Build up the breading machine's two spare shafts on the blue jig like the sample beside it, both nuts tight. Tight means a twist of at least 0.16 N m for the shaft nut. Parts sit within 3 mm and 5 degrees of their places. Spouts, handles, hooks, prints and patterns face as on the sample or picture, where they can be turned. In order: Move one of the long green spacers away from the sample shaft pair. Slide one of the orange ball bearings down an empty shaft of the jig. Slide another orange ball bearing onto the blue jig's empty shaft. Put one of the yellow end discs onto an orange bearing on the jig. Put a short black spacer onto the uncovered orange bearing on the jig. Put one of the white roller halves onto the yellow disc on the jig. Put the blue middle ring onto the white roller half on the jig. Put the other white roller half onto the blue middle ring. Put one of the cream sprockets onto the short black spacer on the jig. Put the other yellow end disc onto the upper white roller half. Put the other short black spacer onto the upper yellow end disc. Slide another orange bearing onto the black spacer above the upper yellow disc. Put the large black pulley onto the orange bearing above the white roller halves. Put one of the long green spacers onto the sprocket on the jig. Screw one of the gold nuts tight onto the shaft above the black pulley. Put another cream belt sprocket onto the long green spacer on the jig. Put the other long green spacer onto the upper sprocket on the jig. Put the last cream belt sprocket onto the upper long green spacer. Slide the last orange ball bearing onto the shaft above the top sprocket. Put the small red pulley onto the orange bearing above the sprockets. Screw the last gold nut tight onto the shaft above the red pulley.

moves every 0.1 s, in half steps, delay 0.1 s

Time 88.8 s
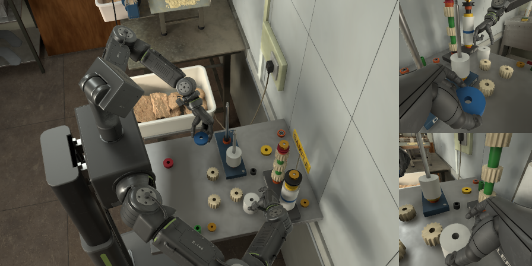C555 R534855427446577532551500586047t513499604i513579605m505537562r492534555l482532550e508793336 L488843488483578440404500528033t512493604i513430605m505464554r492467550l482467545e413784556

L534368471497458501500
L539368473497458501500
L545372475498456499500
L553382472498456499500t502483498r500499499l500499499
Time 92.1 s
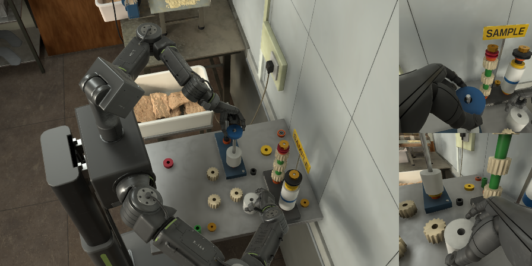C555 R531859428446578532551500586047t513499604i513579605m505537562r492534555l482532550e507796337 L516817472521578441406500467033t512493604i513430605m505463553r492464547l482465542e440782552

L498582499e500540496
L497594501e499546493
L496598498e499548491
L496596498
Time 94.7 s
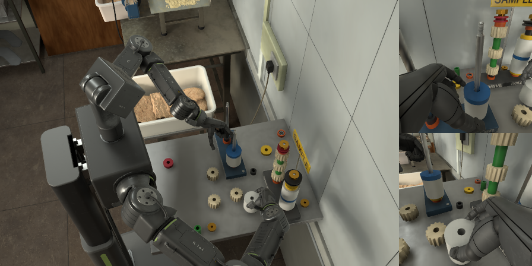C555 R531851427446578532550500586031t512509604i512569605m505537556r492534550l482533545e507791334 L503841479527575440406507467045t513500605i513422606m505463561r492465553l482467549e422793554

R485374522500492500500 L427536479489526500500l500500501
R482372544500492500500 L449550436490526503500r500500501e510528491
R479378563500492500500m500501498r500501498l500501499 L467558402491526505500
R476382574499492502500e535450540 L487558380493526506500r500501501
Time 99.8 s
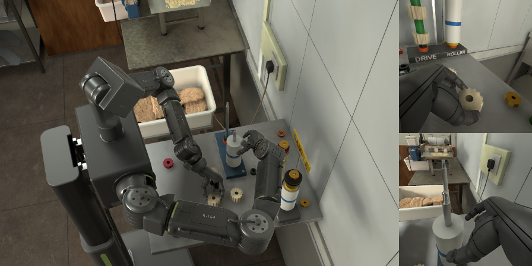C555 R525830463448584516530500595045t513500605i513578605m505538557r491534551l481535546e523783364 L497861436499570428400500501024t513486604i513435605m505463558r492467552l482467547e446817535

R512524408491480464500m500500505r500500502 L490402556500506500500r500500498e495406560
R509526409491480464500m500499504r500500502l500500502 L488394571500508500500m500500497r500500498l501500498e481390568
R512522418492480467500l500500501 L490390582500508500500e467376569
R514520430492484471500t499501500r500500502l500500501 L493388586500508500500m500500498r500500498l500500498e458366565
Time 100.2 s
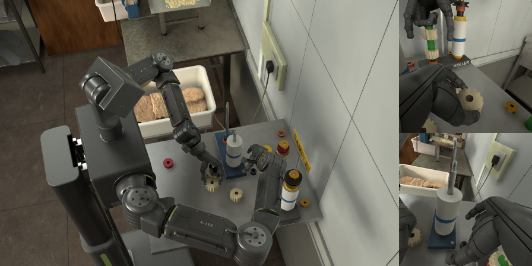C555 R528834450463592508520499598045t513500604i513578605m505537562r491534553l482534549e520781353 L496847446497570428400500505024t513486604i513435605m505463555r492467550l483467545e444800546

R513514447496488479500m500500501l501499501 L499388588500508500500t501484497m500500498e454356555
R509508463497492486500r500500502 L502388585500510500500e453348541
R505504478e495502491 L507386583500510500500m500499498r499499499l500499499e453336526
Re499494497 L511386578500508500500e458326507
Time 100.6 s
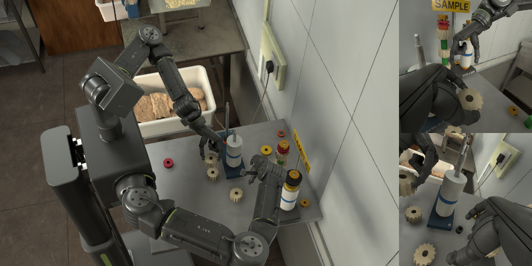C555 R530836442472596504515500599044t512500604i513578605m505537562r491534555l482533550e517780348 L496829460493570429400500510024t513486604i513435605m505463553r492466549l482467544e436777554

L515402569498506499500e466338493
L516422556e474374485
L519438544r500499499l500499499e470438494
L519444538501500498500e462498508
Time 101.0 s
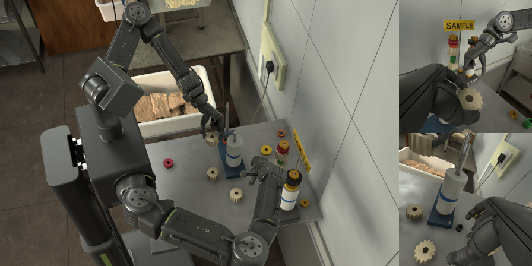C555 R530837442472596504514500599044t512500604i513578605m505537562r491534555l482533550e518779348 L498815471491569429401500512024t513486604i513435605m505462553r491466548l482466543e430755553

L520444545500502500500e456542517
L527434567500506500500
L535432588500508500500
L542440597500508500500
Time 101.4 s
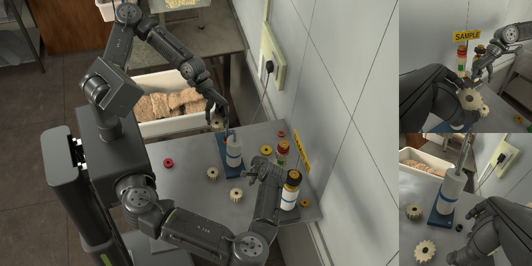C555 R530837442472596504515500599044t512500604i513578605m505537562r491534555l482533550e518779348 L503805480489570429401500515024t513486604i513435605m505462553r491465547l482465543e423762556

L543460595498508499500
L537478584
L528494570
L517500553
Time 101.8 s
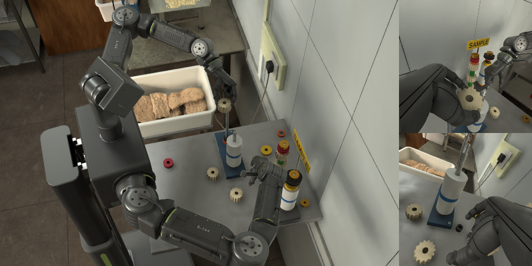C555 R530837442472596504515500599044t512500604i513578605m505537562r491534555l482533550e518779348 L510800496487569429402500518024t513486604i513435605m505462553r491465547l482465543e422765556

L508504533
hold
L500500504502500501500
hold
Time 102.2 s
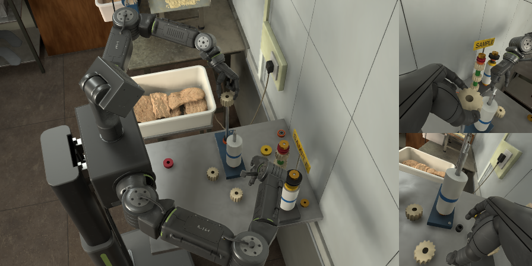C555 R530837442472596504515500599044t512500604i513578605m505537562r491534555l482533550e518779348 L511800500487569429402500518024t513485604i513435605m505462553r491465547l482465543e422766556

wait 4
R499498497
hold
hold
L499502497500496500500
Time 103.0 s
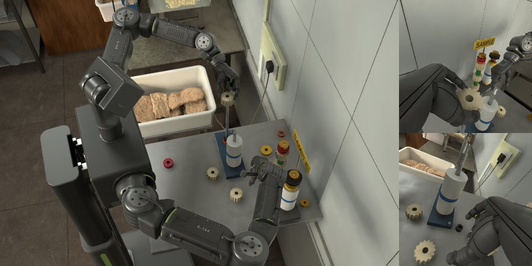C555 R530836442472596504515500599044t512500604i513578605m505537562r491534555l482533550e518779348 L511800500487569429402500518024t513485604i513435605m505462553r491465547l482465543e422766556

L498506499500492500500
L496510498501488498500
L496514498501486498500
L496522498501486498500
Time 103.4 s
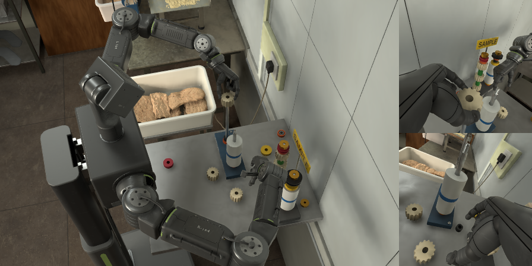C555 R530836442472596504515500599044t512500604i513578605m505537562r491534555l482533550e518779348 L511802500491570429401500513024t513485604i513435605m505462553r491465547l482465543e421766556

L496528498500486500500
R499500497 L496536498500486500500
L496542498500486500500e496502500
L496558498500490500500
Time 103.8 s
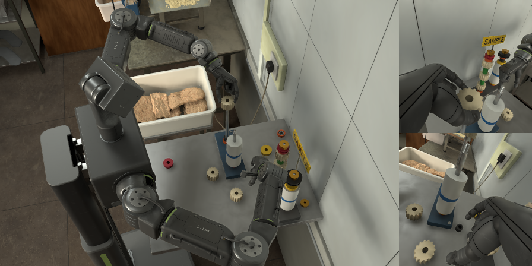C555 R530837442472596504515500599044t512500604i513578605m505537562r491534555l482533550e518779348 L511808500497570428400500505024t513486604i513435605m505462553r491465547l482465543e419767557

L496576498
L496600498
L498616499
L499628497t503484497i501515497r500499499
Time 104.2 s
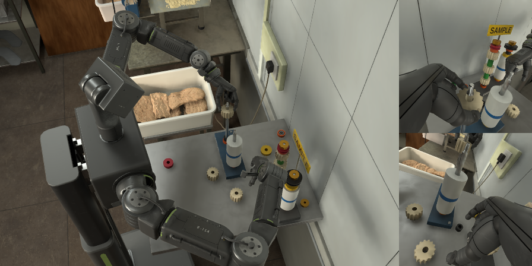C555 R530837442472596504515500599044t512500604i513578605m505537562r491534555l482533550e517779348 L511822500498569428400500503024t513486604i513435605m505462553r491465547l482465543e421772557

L499632497
L497628497e531560493
L496618498
L496600498
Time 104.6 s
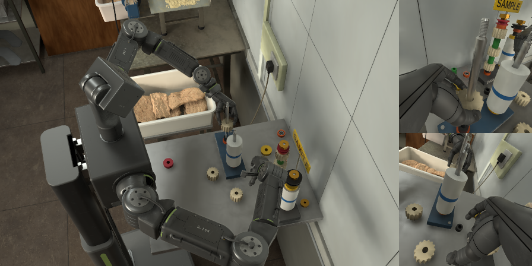C555 R530837442472596504515500599044t512500604i513578605m505537562r491534555l482533550e517779348 L511843500498569428400500503024t514486604i512436605m505462553r492464547l482465543e426782556

L497580497t500484497
L499554497
L499532497
L498516499
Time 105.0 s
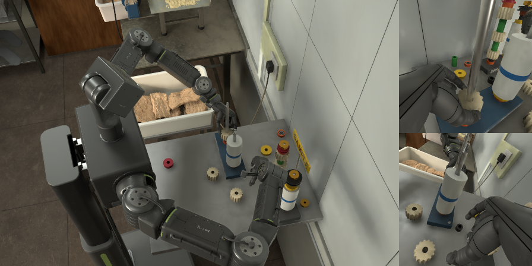C555 R530837442472596504515500599044t512500604i513578605m505537562r491534555l482533550e517779348 L511855500498569428400500503024t513486604i512436605m505462553r492464547l482465543e427789554

hold
hold
hold
R499510508499504497500t500503500i500498500 Lt499488498i501511498
R499524519500510496500t500508500i500492500 L497500497t499496500i500504500
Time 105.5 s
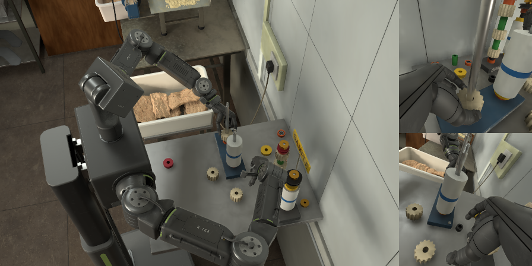C555 R530837442472596504515500599044t512501604i513578605m505537562r491534555l482533550e518779348 L511855500498570428400500503024t514486604i513436605m505462553r492464547l482465543e427789554

R494544536500518496500t500511500i500489500 Lt500501500i500499500
R490560550500526494500t500504500i500496500m500500499 L498498499t500501500i500499500
R492574566499532493500t500499500m500499500 Lt500502500i500498500
R499582575499536493500t500502500i500497500m500499500 L497496501t500502500i500498500
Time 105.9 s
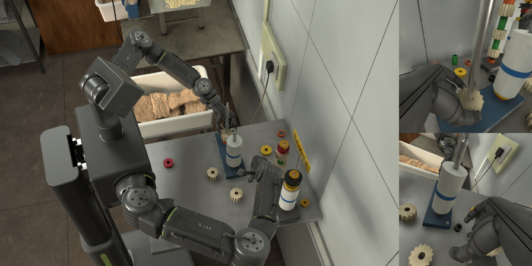C555 R530844448475597506525500597032t512509605i513569606m505537562r491534555l482533550e520781354 L511855500498570428400500503027t514487605i513434605m505462553r492464547l482465543e427789554

R514580577499536493500m500500501 L498492514502500501500t500506500i500495500m500500501r500501501l500500501
R526574569500534494500t500504500m500501500 L503490529506502500500t499507500i500494500m500501505r500501503
R530564553500528494500t500504500i500496500 L515490543513506501500r500501506l500502504
R528556537500522496500t501510499i501490499m500500498r500500498l500500499 L531494545520510504500m500500505r500501505l501503504
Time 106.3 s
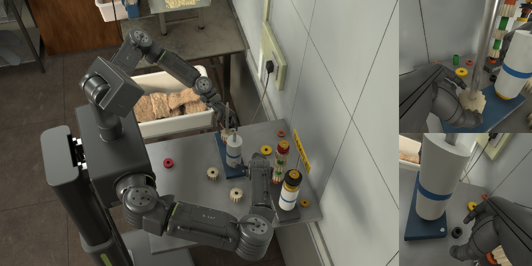C555 R533857460480597509543500590028t512511605i513566606m505537563r491534555l482533550e522788367 L511854503498571429400500503035t514494605i513428605m505463556r492465549l481465544e427788555

R520546521499514497500t500501500i500501500m500499500r500500501l500500501 L550502536526512504500t499501500m500500505l501501504
R511536509499510497500t500498500m500500501r500500501l500500501 L566512523531514504500r500500502
R504522502m500500501r500500501 L582528501530516501500m500500503r500500502l500500502
R501510498 L593540480527520498500
